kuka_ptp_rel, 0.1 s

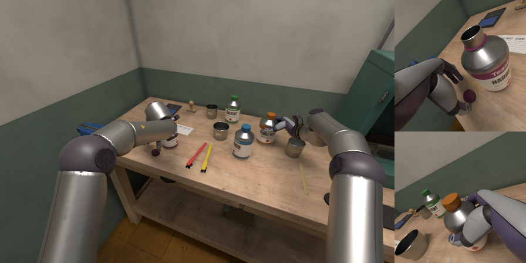R joints 19 49 47 47 36 -6, 758 -374 91, 42 76 -50, 87 -49 -1, 75, tips 18 12 137, 28 108 139, 5 99 138, -16 102 134. L joints -18 49 76 -63 56 90, 688 170 58, -1 0 -100, -78 -63 1, 63, tips 17 -12 137, 26 -91 138, 5 -91 138, -15 -91 134. Camera 57 -4 580, 81 -4 -59, -4 -100 0

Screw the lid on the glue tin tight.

R: PTP_REL {A1 -0.13, A2 -0.14, A3 -0.10, A4 -0.34, A5 0.07, A6 0.43}
R: GRIP(60.0)
L: PTP_REL {A1 0.00, A2 -0.04, A3 0.07, A4 -0.02, A5 -0.02, A6 0.04}
L: GRIP(62.8)
